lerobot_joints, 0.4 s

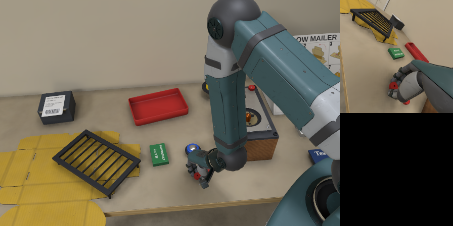R joints 14 64 131 -51 0, 434 -77 15, 0 0 -100, 97 -24 0, 16, tips 15 30 124, 24 62 125, 6 61 125. Torso joints 795. Base. Camera 110 386 839, 49 -53 -69, -75 -66 -3
{"j1.pos": 13.8, "j2.pos": 63.6, "j3.pos": 130.9, "j4.pos": -51.4, "j5.pos": -0.1, "grip.pos": 16, "thumb_x.pos": 14.7, "thumb_y.pos": 30.3, "thumb_z.pos": 124.3, "index_x.pos": 23.7, "index_y.pos": 61.5, "index_z.pos": 125.1, "middle_x.pos": 5.8, "middle_y.pos": 60.6, "middle_z.pos": 125.0, "t1.pos": 794.9, "forward.pos": 0.0, "left.pos": 0.0, "turn_left.pos": 0.0}

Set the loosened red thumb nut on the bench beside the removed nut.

{"j1.pos": 13.9, "j2.pos": 63.8, "j3.pos": 130.7, "j4.pos": -51.6, "j5.pos": -0.2, "grip.pos": 27, "thumb_x.pos": 14.6, "thumb_y.pos": 24.6, "thumb_z.pos": 124.5, "index_x.pos": 23.9, "index_y.pos": 67.8, "index_z.pos": 125.7, "middle_x.pos": 5.9, "middle_y.pos": 66.9, "middle_z.pos": 125.6, "t1.pos": 794.7, "forward.pos": -0.1, "left.pos": 0.0, "turn_left.pos": 0.0}
